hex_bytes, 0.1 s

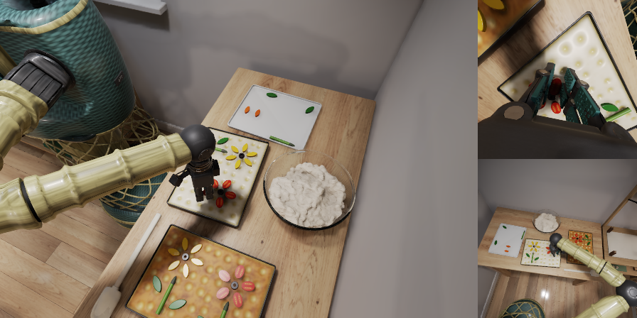R -134 735 381, -8 100 -3, -28 1 96, 21. Camera 802, -3 83 56, 100 4 0

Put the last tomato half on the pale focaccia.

7FB7FC847800800800D31
